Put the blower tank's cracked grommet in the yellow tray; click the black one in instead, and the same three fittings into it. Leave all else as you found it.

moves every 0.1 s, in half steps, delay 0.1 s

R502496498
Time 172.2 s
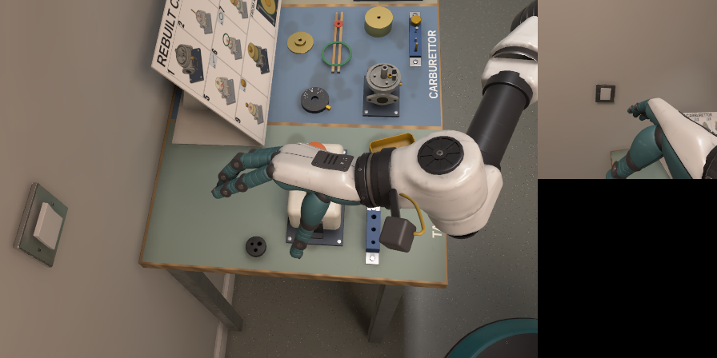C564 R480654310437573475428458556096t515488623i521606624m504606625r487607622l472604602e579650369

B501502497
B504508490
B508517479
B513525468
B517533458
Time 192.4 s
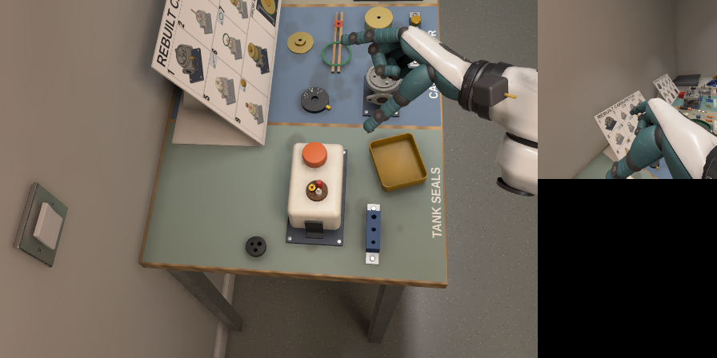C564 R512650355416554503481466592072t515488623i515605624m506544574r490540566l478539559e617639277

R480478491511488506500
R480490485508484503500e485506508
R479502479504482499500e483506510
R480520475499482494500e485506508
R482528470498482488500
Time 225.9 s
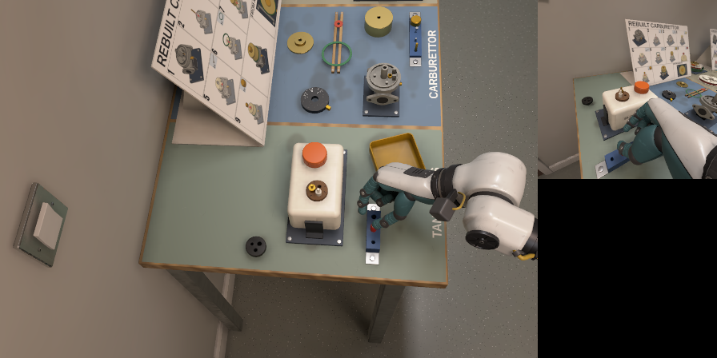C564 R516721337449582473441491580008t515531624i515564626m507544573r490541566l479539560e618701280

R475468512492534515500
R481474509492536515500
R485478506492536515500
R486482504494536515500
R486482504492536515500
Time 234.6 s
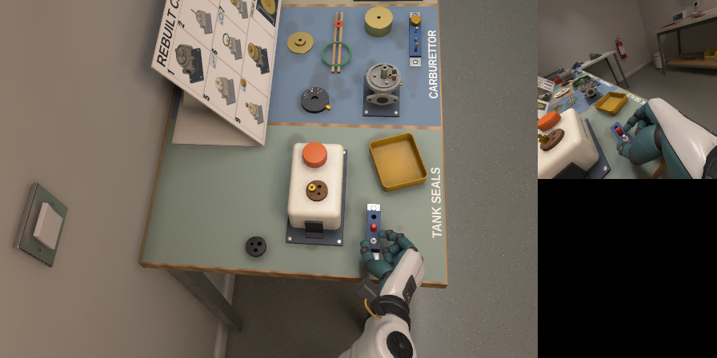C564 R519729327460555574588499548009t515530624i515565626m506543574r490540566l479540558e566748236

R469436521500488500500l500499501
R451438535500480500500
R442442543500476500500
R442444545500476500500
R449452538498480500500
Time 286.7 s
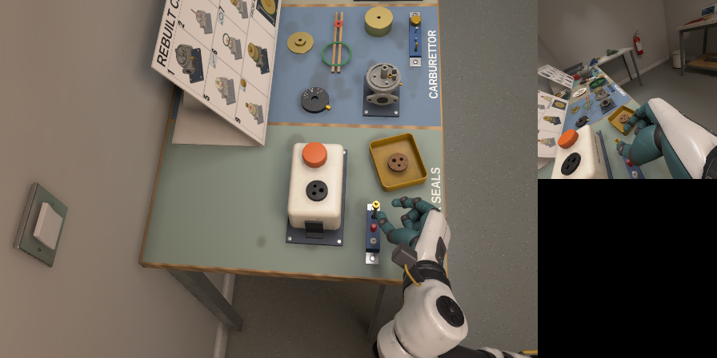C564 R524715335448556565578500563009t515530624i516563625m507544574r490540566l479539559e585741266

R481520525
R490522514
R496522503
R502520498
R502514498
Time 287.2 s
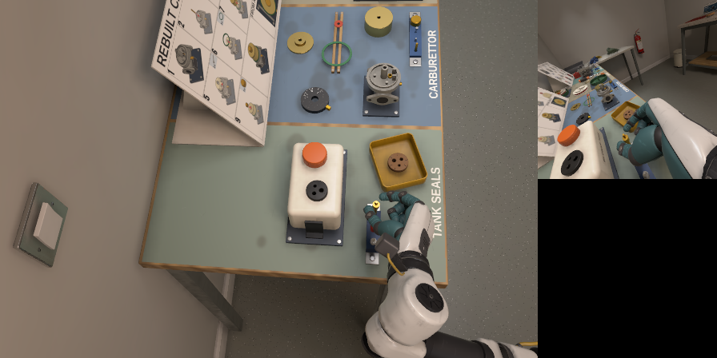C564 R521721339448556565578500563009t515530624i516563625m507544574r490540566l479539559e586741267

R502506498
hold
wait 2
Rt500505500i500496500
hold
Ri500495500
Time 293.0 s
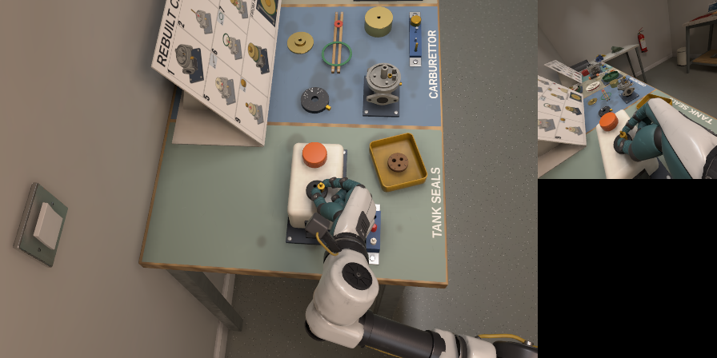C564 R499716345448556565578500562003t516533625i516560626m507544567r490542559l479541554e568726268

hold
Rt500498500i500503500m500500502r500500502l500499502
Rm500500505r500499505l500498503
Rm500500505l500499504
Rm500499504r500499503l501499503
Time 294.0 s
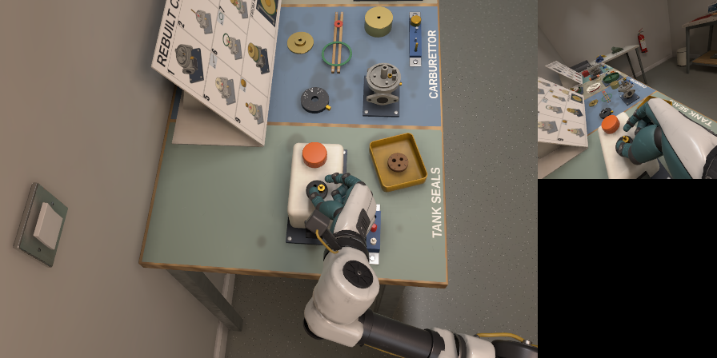C564 R498712345448556565578500562009t515530625i516564626m506543574r490540566l478539559e566724268

R486484486
R484496484
R490506489
R497514494
R501518496
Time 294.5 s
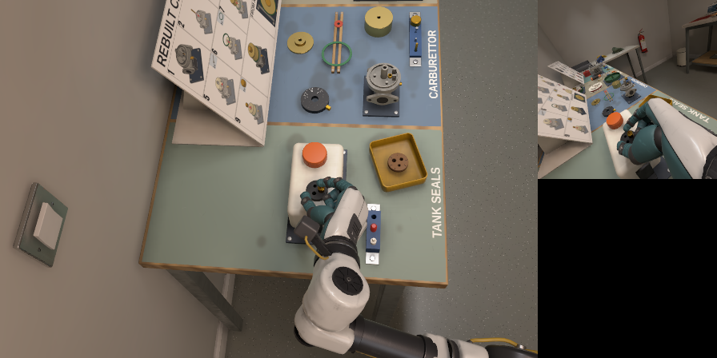C564 R495712343448556565578500562009t515530625i516564626m506543574r490540566l478539559e564723266

R502520498
R500526498
R500530498i498501500
R498530498i498503500
R498530498495500497500
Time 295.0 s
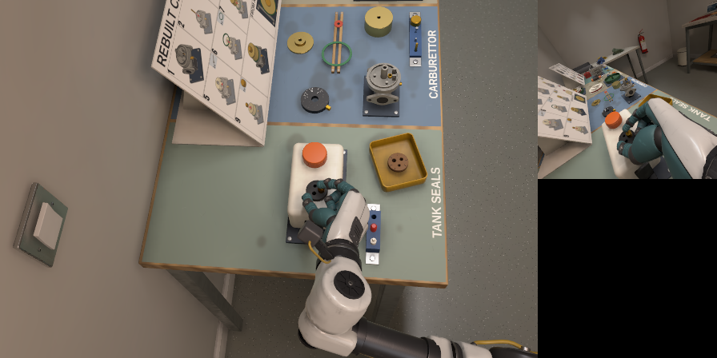C564 R496713343448554566578499562008t515530625i517561625m506543574r490540566l478539559e565724266

Ri497504501
Ri495504501
R497522496t500501500i496505501
R497502496i498502501
R503482492i497502501
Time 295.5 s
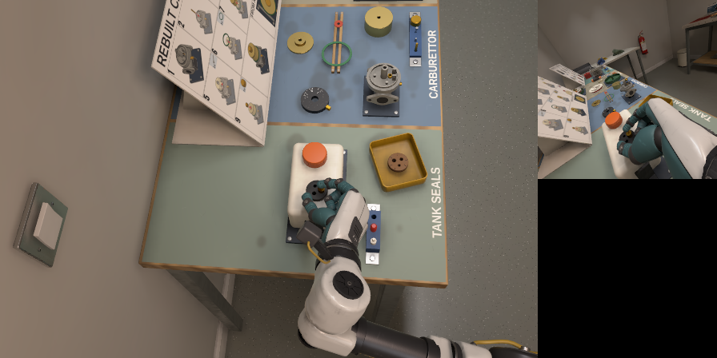C564 R496713343449555566578499562007t515531625i517562625m506543574r490540566l478539559e565723266

R528486470496508501500i497502501
R557500445498516502500
R575524431500520500500i499499500
R579538430502522500500t500499500i500499500
R577548432500522500500
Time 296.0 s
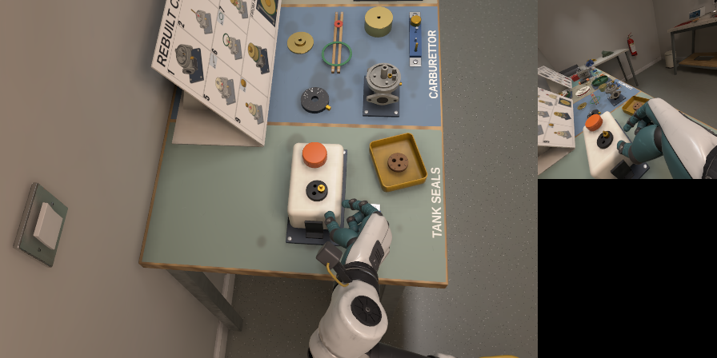C564 R509717331457556571586499552008t515531625i515564626m506543574r490540566l478539559e570732259

R570546437500520500500
R557538449500518500500
R545528461500514500500
R525514478
R511504490
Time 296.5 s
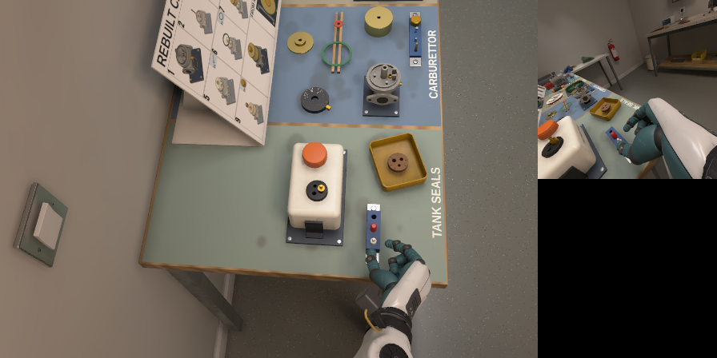C564 R523726319467556576592500540009t515530625i515564626m506543574r490540566l478539559e579741250

hold
hold
hold
R492502517
R485508535
R485520535
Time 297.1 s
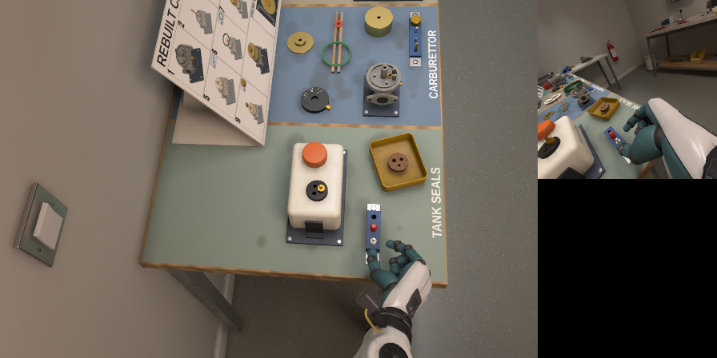C564 R521728323467556576592500540009t515530625i515564626m506543574r490540566l478539559e578740253

R491528522500502500500
R497526508
R500518502
R502510498
hold
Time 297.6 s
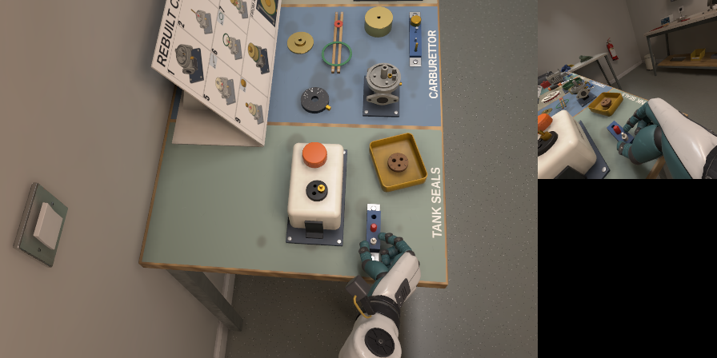C564 R520734326468556576592500539009t515530625i515564626m506543574r490540566l478539559e579740255

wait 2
Rt500506500i501493500
hold
Rt500506499
Rt499506500i500497499
hold
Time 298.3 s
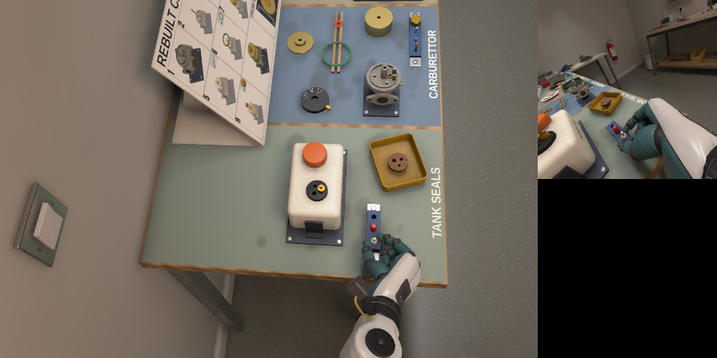C564 R520734326468556576592500539002t516535624i515561627m506543574r490540566l478539559e579740255

Rt500503499i501490498
Rt500506497i502486496m500500497r500500497l501500498
hold
Rm500500497r500500497l501500497
Rm500500497r500500497
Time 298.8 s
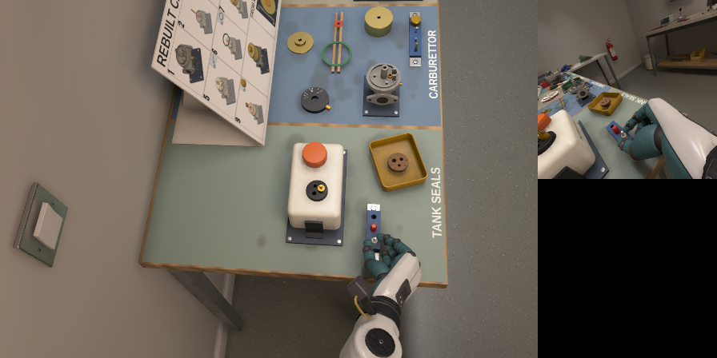C564 R520734326468556576592499539002t516535625i515560627m506544571r490540563l479539557e579740255

R500496498m500500497l501500498
R500492498m500500497r500500497l500500498
R500484498
R498470498m500500497r500501497l500501498
R499448496
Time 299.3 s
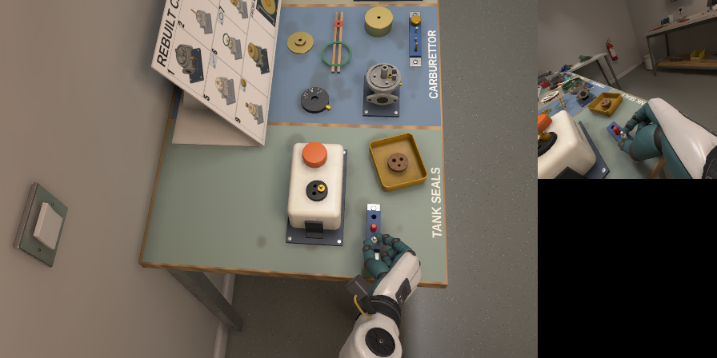C564 R519732326468556576592500539000t515536624i516556626m506544567r490540559l479539554e578739255

R502426498t501505499i501495499r500501499l500501499
R498406502502496500500l500501500
R490394512502490500500m500500501r500501501l500500501
R473404526500480500500m500500502r500500502
R458430543500470500500
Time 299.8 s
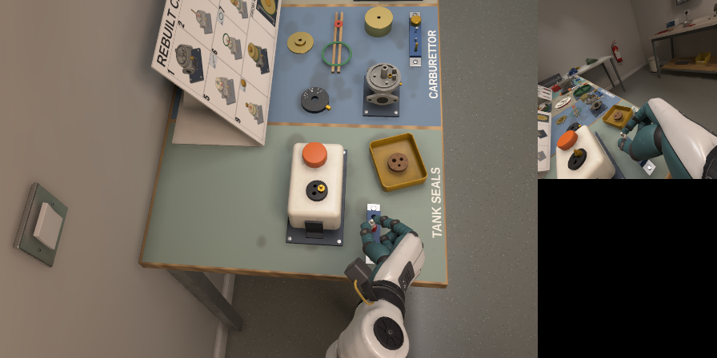C564 R516709329462556574589499546000t515535625i516556626m506544567r490542559l478540554e570732259

R449458554500464500500
R446480556500462500500
R444492557500460502500t502507498i501494498
R445498554500460502500i501493498m500500499r500500499
R456510545502468500500t502508497r500501499
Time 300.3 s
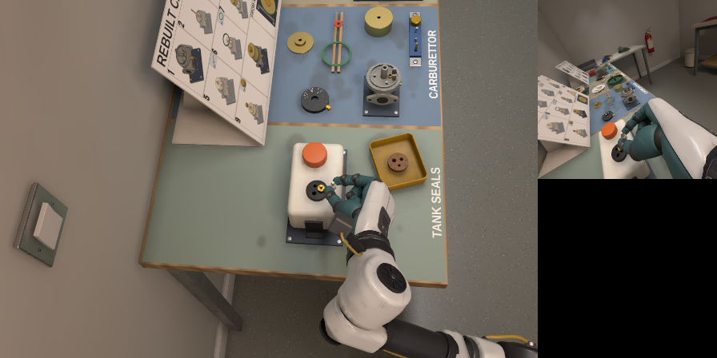C564 R501704344439556556568500573000t516535625i516556626m506544567r490541560l478540554e570726270

R470528529502478500500i501492497m500500498r500501498l500501499
R484532514500488500500
R496518503t501506499i501493498
R502502498500498502500t500504499i500496499l501500500
Rt500505499m500500501r500500501l501499501
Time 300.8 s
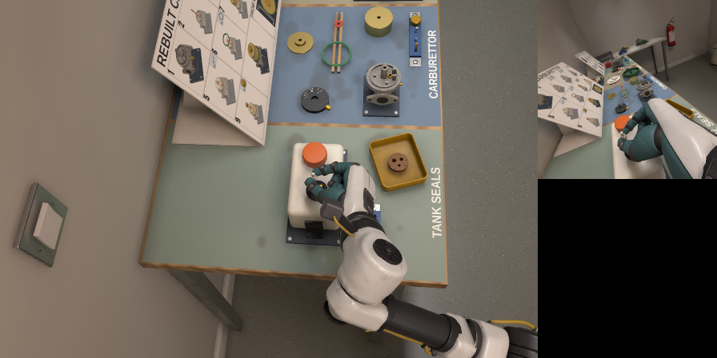C564 R496710348434556550560500580000t516535624i516556626m506544566r490542558l478541553e572728273

Rm500500502
Rr500499502
R502498498502500498500
R502498498503500495500
R502500498503500495500
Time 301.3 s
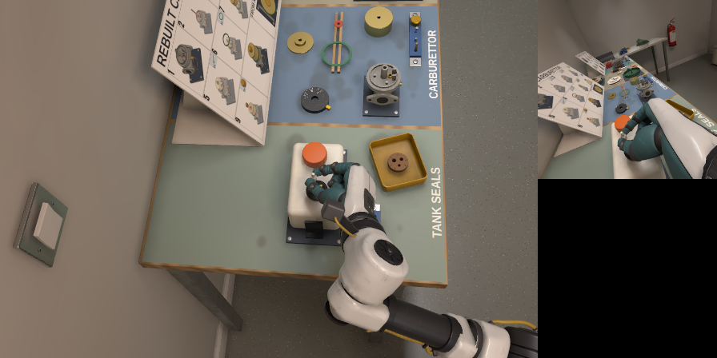C564 R496710348435557550559497580000t516535624i516557626m506544567r490541560l479540554e572728273

R502502498503500495500
R502506498503500493500
R502508498503500493500
R502512498
R504516497
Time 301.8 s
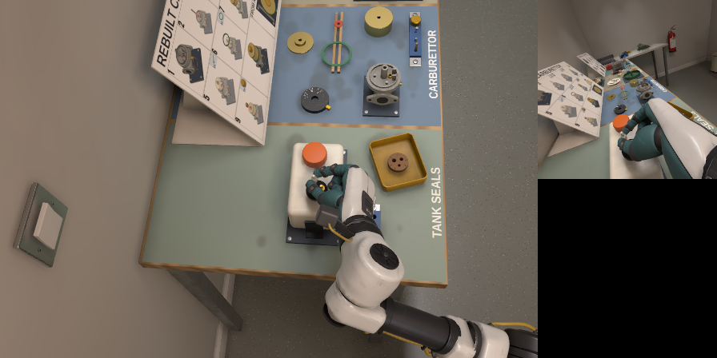C564 R496713348437558552559493580000t516535624i516557626m506544567r490541560l479540554e573729273

R504518497
R502512498
hold
hold
hold
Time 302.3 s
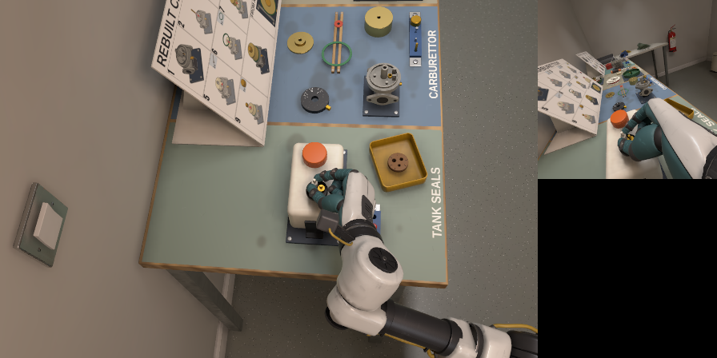C564 R496716348437558551559493580000t516535625i516557626m506544567r490541560l479540554e574730272

Rt500503499i500498499
Rt500499500i500499500
Rt500498500i500502500
Rt500496500i499504500
Rt500494500i499509499m500500502r500500501l500500501
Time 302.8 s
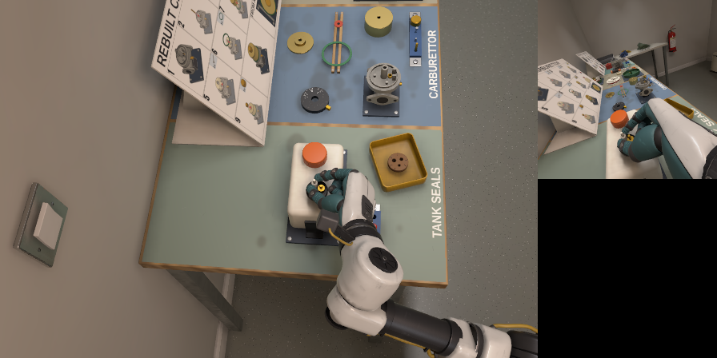C564 R496716348437558551559493580003t516533625i516558626m506544568r490541560l479540554e574730272

Rt500496500i499506500r500499503l500499503
Rt500499500i500503500m500500502l500499504
Rm500500502r500499503l500499504
R502490498498500502500m500500502l500500502
R502476498495500505500m500500502r500500502l500500501
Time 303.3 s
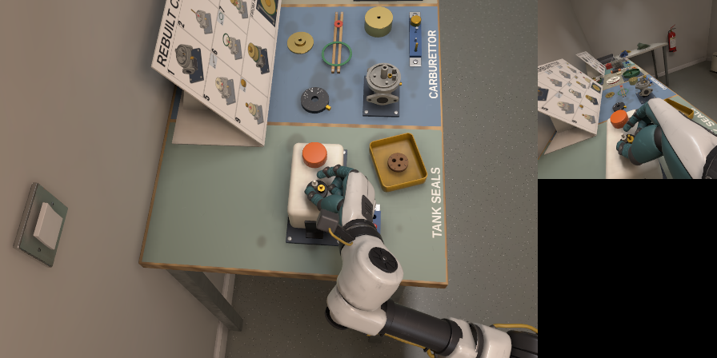C564 R496716348437558551559494580009t516530625i515564626m506544571r490540564l478539559e574730272

R499468496495500505500m500500502
R497470490495500505500m500500502
R493480483m500500502
R489488479498500502500
R489502481
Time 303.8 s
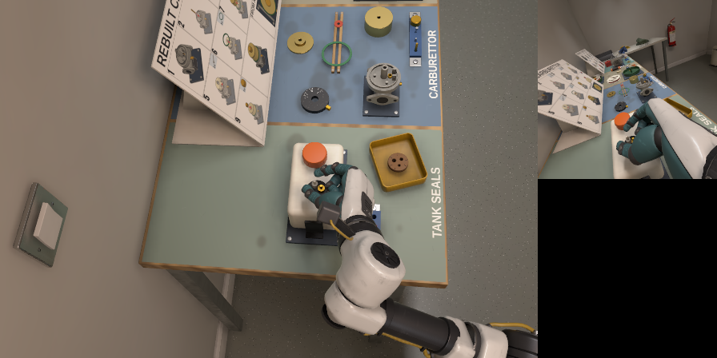C564 R495710346435558549559499580009t516530625i515564626m507544574r490540565l478539559e571727271

R494512489
R499518496
R502518498
R502524498
R500528498i498501500
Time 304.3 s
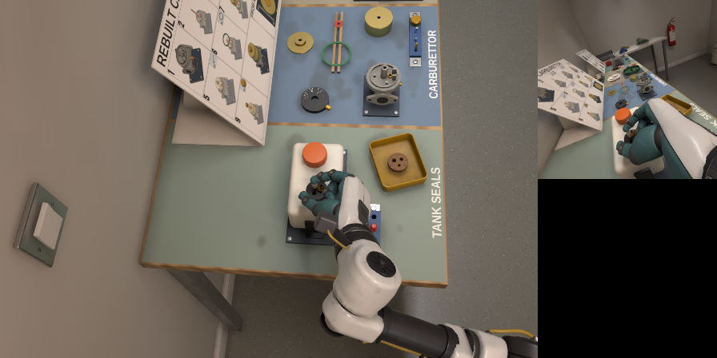C564 R494713344434556550560499580008t516530625i517562625m507544574r490540565l478539559e572729270

R498530498i498502500
R498530498
Ri497503500
hold
Ri496504501
R497514496i496504501
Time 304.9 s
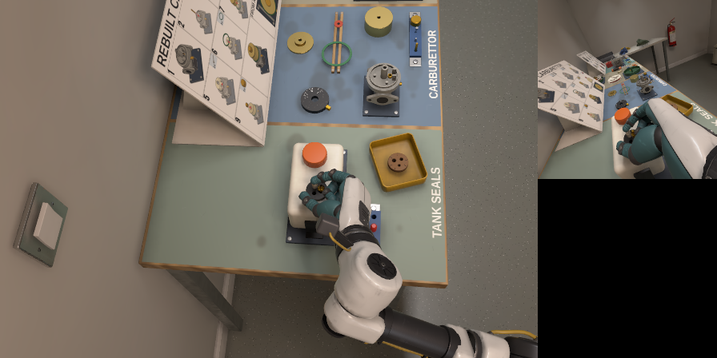C564 R494713345434555550560498580008t516530625i517562624m507544574r490540565l478539559e572729270

R499490496
R511476494493494493500i495504501
R537472489492482489500
R558478481494472487500i498501500
R564494479494468485500i500498500
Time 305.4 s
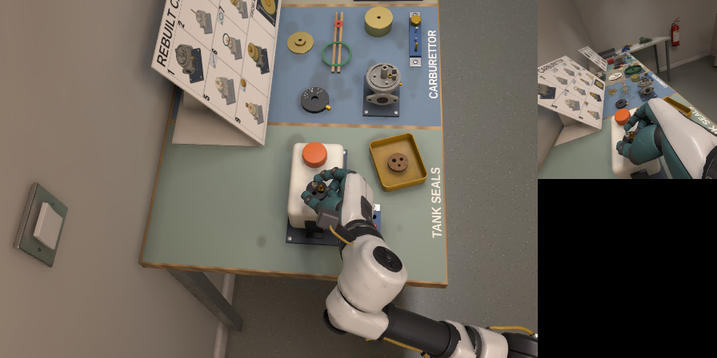C564 R498710343434562542552498585011t516530625i515566626m507544574r490540565l478539559e576731274

R562508481493468483500i500497499
R560512481493468481500
R560514481495466480500
R560512481495466480500
R560520481493468483500
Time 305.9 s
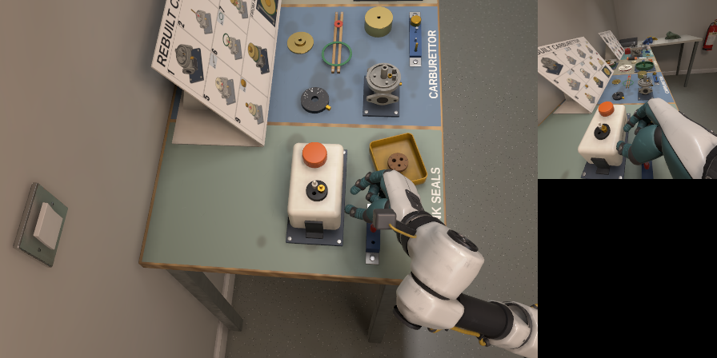C564 R514714338436574519524497597009t516530625i515563625m507544574r490540565l478539559e596736287

R558532481493470483500
R546544483494474485500
R527548488497484490500
R511538494
R503518495498498500500
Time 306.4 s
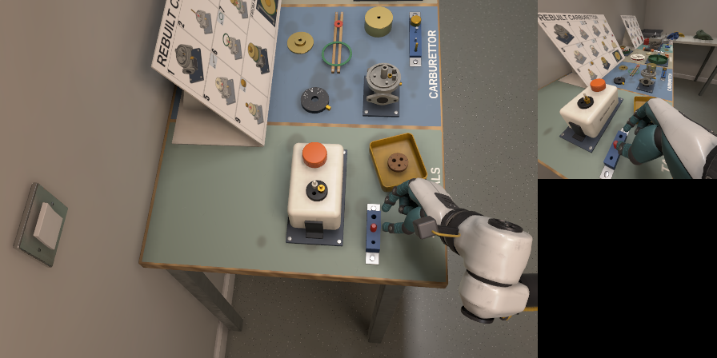C564 R526725334443582503503499600009t516530625i515563625m507544574r490540565l478539559e618733298

hold
R500496498500500500500
hold
hold
R486502500
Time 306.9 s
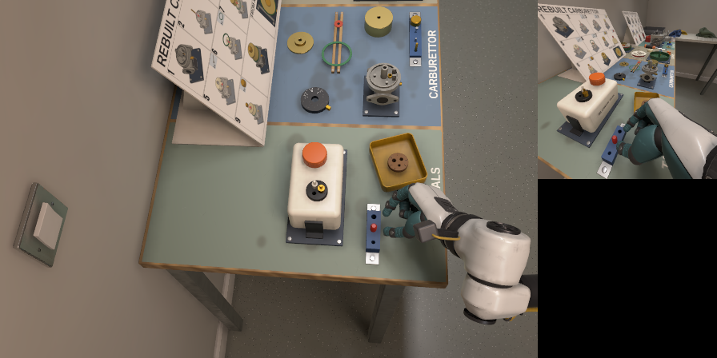C564 R526726334443582502503500600009t516530625i515563625m507544574r490540565l478539559e619733299

R474508500
R473518498
R481524497
R493522497
R500514498
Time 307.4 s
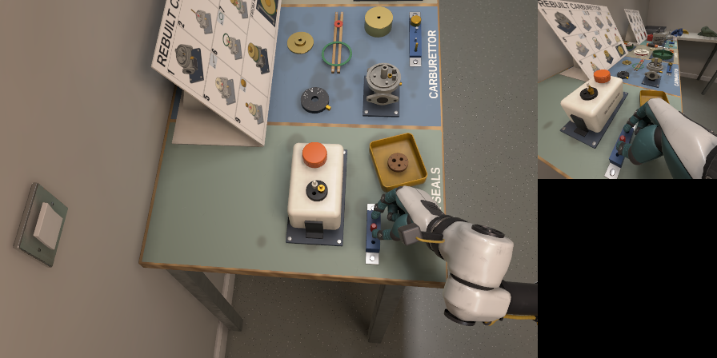C564 R520731334443582502503500600009t516530625i515563625m507544574r490540565l478539559e613738292

R502506498
hold
hold
hold
Rt499505500i500496500
hold
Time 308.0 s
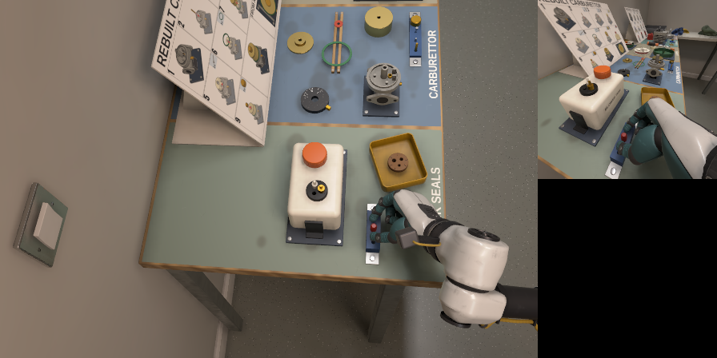C564 R520733334443582502503500600009t516530625i515563625m507544574r490540565l478539559e613739291

Rt500505500i501495500
Rt500505500i500495500
Rt500505500i500495500
Rt500503499i500497499
Rt501507497i501493497m500500498r500501499l501500499
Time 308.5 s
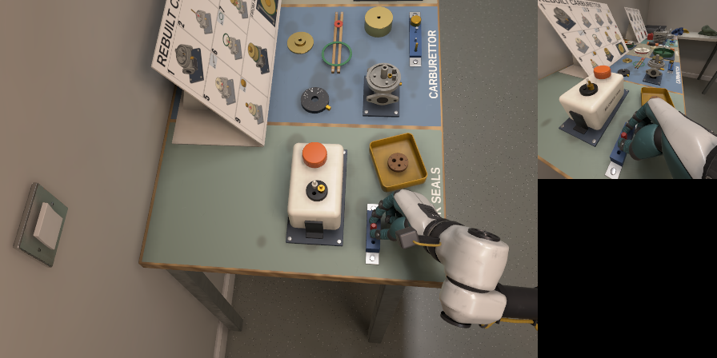C564 R520733334443582502503500600001t515535625i516558626m507544574r490540565l478539559e613739291

Rt501511496i502491496m500500497r500500497l501500497
Rm500500497
R502492498i502490497m500500497r500500497l501500497
R502484498m500500497r500500497
R502474498m500500497l500500498
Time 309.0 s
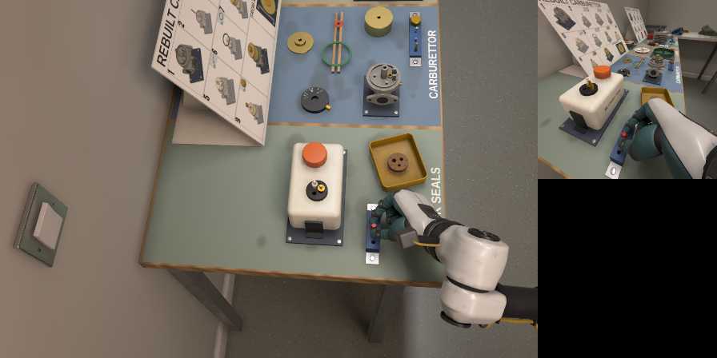C564 R521732334443582502503500600000t515536624i517557625m507544570r491540562l479539556e613738292

R502456498m500500497r499500497l500500498
R500432498
R496410499500496500500i501491497m500500497r500501497l500501498
R492398501500492500500
R483404509500482500500t502511497m500500497
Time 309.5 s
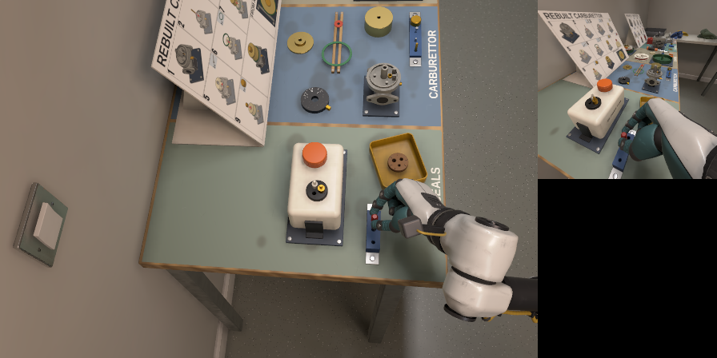C564 R520717334443582501501500600000t515536624i517557625m507544565r490540558l479540553e604731297

R470428514500472500500m500501498r499501499l500501499
R460452520500464500500
R457472522500462500500
R459484522500462502500r500502499l500501499
R456490520500462502500
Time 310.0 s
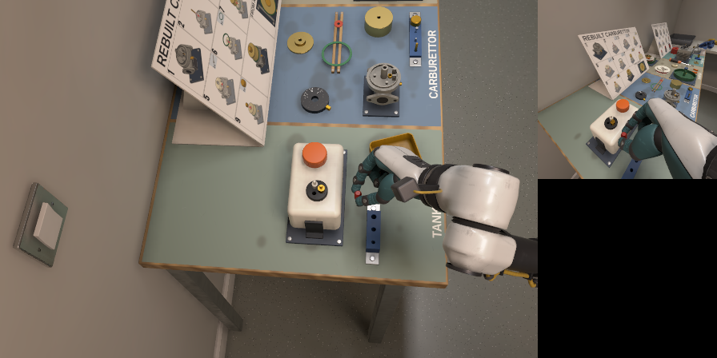C564 R511703339445582485473500596000t515536625i516558625m507545563r490542556l478541551e600720305

R456494520500462502500
R456496520500462502500
R456500520502462500500
R458506520502464500500
R466518515500470502500
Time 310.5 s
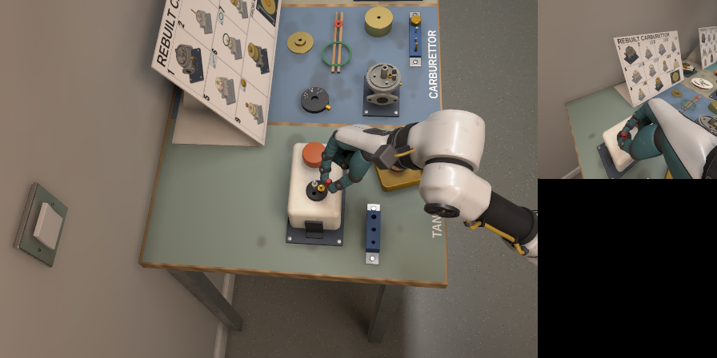C564 R499703344454582467442500581000t515536625i516558625m507545563r490543556l478542551e591712306

R477530509500478502500
R488530504500488502500
hold
R502500498
hold
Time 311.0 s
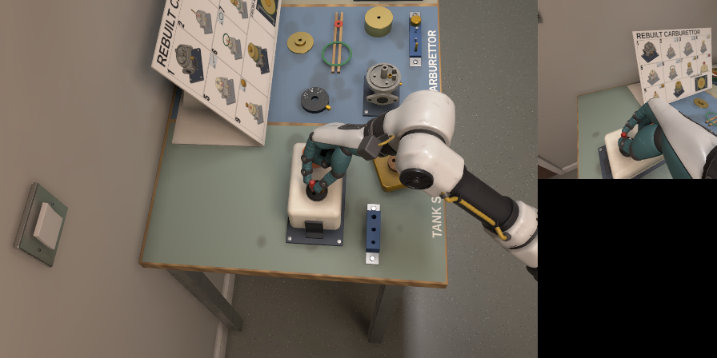C564 R495709346458582460431500572000t515536625i516558625m507545563r490543556l478542551e589711306

hold
R502502498
R502506498500500502500
R502508498
R504508497498500502500
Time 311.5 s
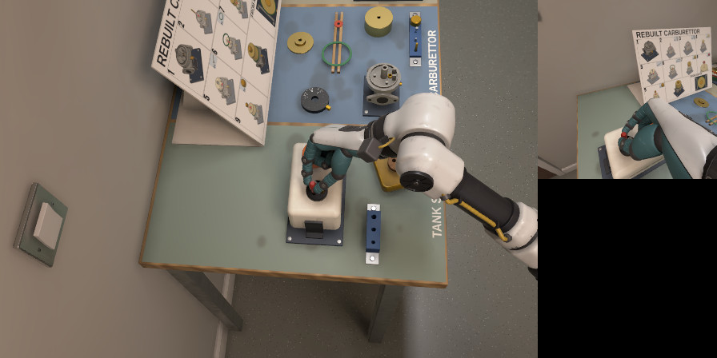C564 R495711346458582461431499573000t515536625i516558625m507545563r490543556l478542551e590712306

R503510495
R501512496
R499512496
R502512498
R502506498
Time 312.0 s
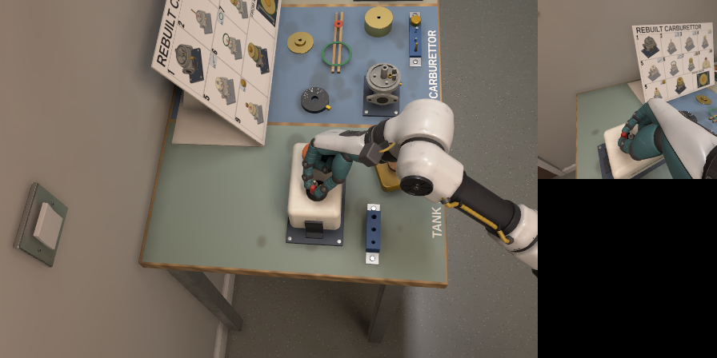C564 R495715346457581460431500573000t515536625i516558625m507545563r490543556l478542551e592713306

R502500498
hold
hold
Rt501505498i500495498
Rt501500500i500499500
Rt500498500i500502500
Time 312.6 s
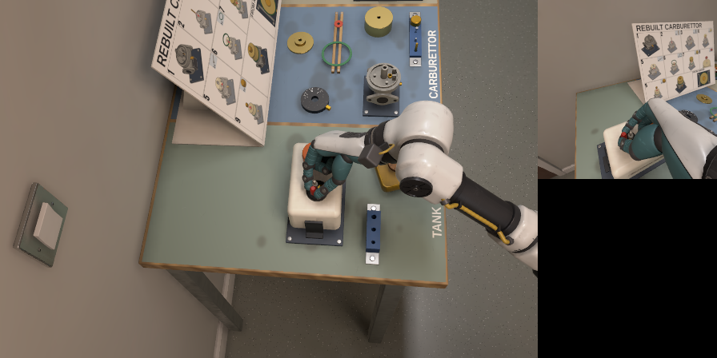C564 R495715346457581460431500573001t515536624i516558625m507545563r490543556l478542551e592714305

Rt500496500i500504500
Rt500495500i500506500m500500502r500499502l500499501
Ri499504500m500498506r500497503l501498505
Rm500499504r500499505l500499504
Rm500498505r500499503l501498504
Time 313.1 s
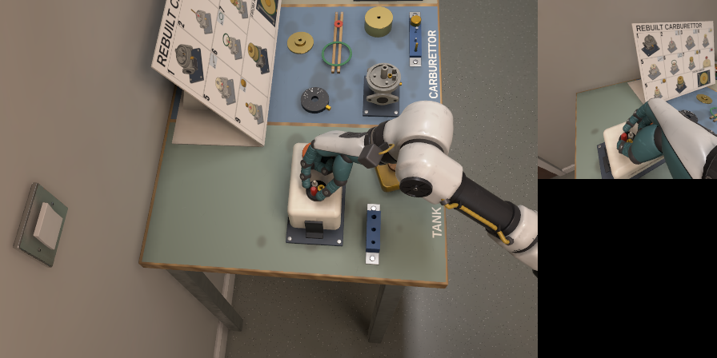C564 R495715346457581460431500573009t515530625i516564626m507544567r490541558l478540554e592714305

R502490498m500498504r500500502l501499504
R502478498r500500502l501499504
R505472495m500500502r500500502
R510474488r500500502
R514484484m499501502r500500502
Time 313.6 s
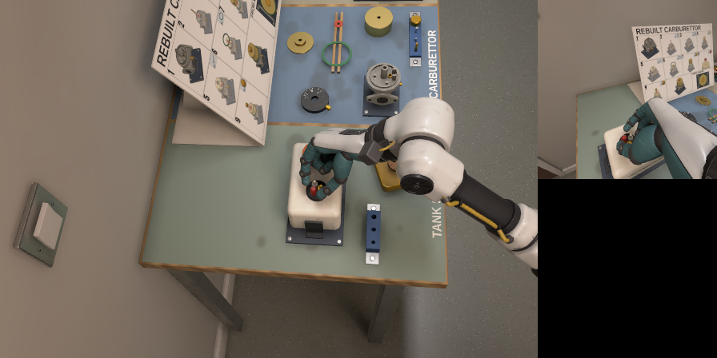C564 R495712346457581460431500573008t515530625i515564626m507542572r490541563l479539559e592713306

R516494482r500500502
R514504486r500500502
R507512491m500501501
R503516495r500499501
R502522498
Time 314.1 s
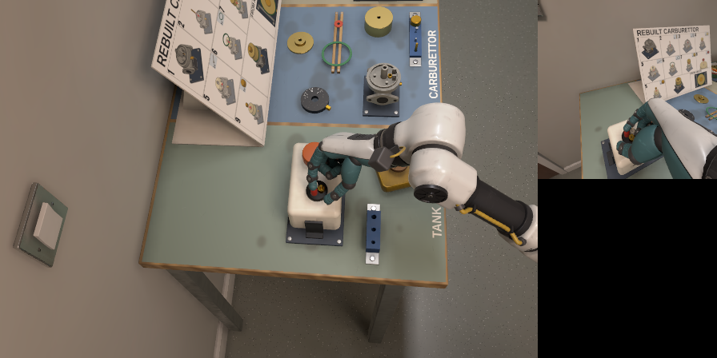C564 R498712343456581460431499573009t515530625i516564625m506543574r490541565l479539559e596714307

R502530498
R501536496
R501536496i498500500
hold
hold
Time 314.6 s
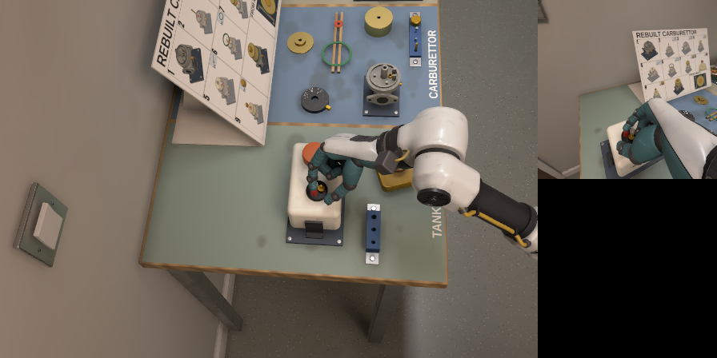C564 R498712343454580462431496573009t515530625i517563625m506543574r490540566l479539559e597715307

R499520496i497500501
R499506494
R499490494i497500501
R501476496
R501476496i498501500
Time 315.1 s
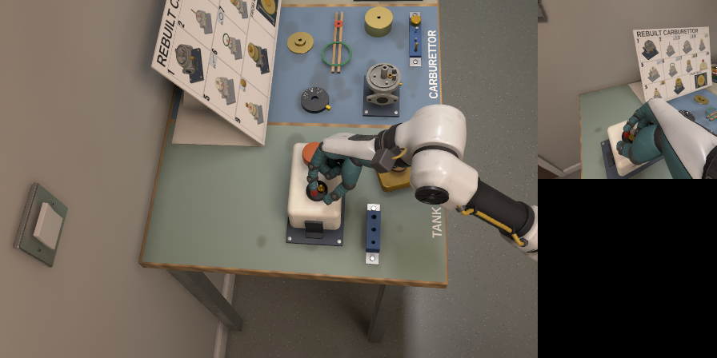C564 R498711343457581460431499573009t515530625i515564626m506543574r490540566l479539559e595714307

R503482495i500500499
hold
hold
R509472509498500502500t500495500i500506500
R522450523495500505500t500483500i500517500
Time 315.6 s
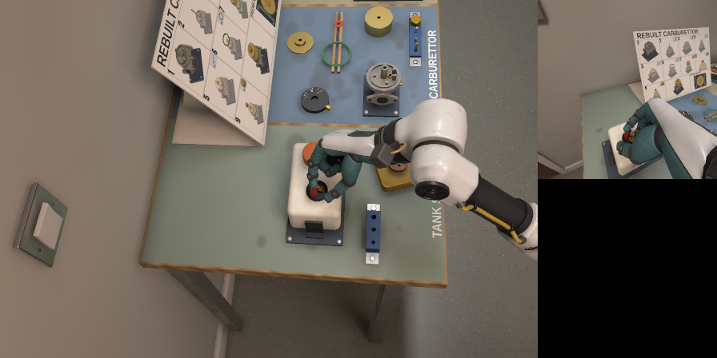C564 R498709343457581460431500573009t515529625i515563625m506544574r490540566l479539559e595712308

R545450548489500510500t500473500i500528500
R562470566486500514500t500466499i500534499
R572480578483500519500t500474498i500525498
R570482579483500519500
R567482575484500518500
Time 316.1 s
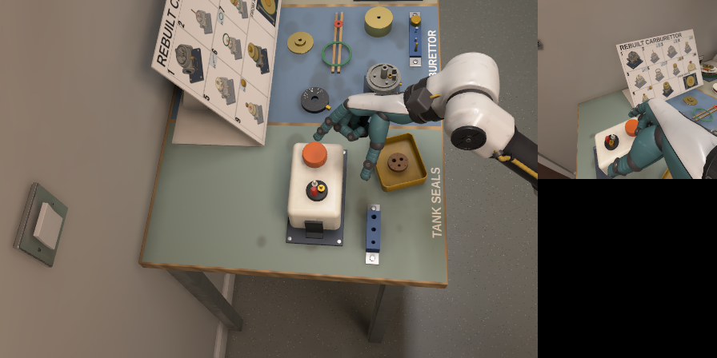C564 R511700358449570451431500572069t515490624i515604624m506544574r490540566l479539559e613700319

R560482568486500516500
R550486553488500514500
R537488535491500509500
R521492517495500505500
hold
